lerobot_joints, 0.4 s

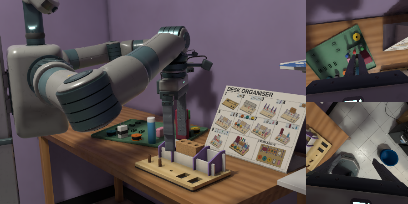R joints 86 93 -66 132 -76 105 -100, 349 -481 972, 0 0 -100, -63 -78 0, 128. L joints 94 34 -87 70 91 -96 55, 736 274 928, 1 0 -100, 31 -95 0, 10. Torso joints 610. Base. Camera -61 -1362 1269, 36 91 -20, 93 -37 -4
{"right_j1.pos": 86.4, "right_j2.pos": 92.8, "right_j3.pos": -66.1, "right_j4.pos": 132.1, "right_j5.pos": -76.2, "right_j6.pos": 104.6, "right_j7.pos": -100.0, "right_grip.pos": 100, "left_j1.pos": 93.9, "left_j2.pos": 33.6, "left_j3.pos": -86.9, "left_j4.pos": 70.5, "left_j5.pos": 90.8, "left_j6.pos": -95.7, "left_j7.pos": 54.7, "left_grip.pos": 8, "t1.pos": 610.3, "forward.pos": 0.0, "left.pos": 0.0, "turn_left.pos": 0.0}

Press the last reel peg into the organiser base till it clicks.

{"right_j1.pos": 86.4, "right_j2.pos": 92.8, "right_j3.pos": -66.1, "right_j4.pos": 132.1, "right_j5.pos": -76.3, "right_j6.pos": 104.6, "right_j7.pos": -100.0, "right_grip.pos": 100, "left_j1.pos": 93.0, "left_j2.pos": 30.9, "left_j3.pos": -85.7, "left_j4.pos": 85.3, "left_j5.pos": 92.0, "left_j6.pos": -96.0, "left_j7.pos": 72.3, "left_grip.pos": 0, "t1.pos": 610.2, "forward.pos": 0.1, "left.pos": -0.1, "turn_left.pos": 0.0}
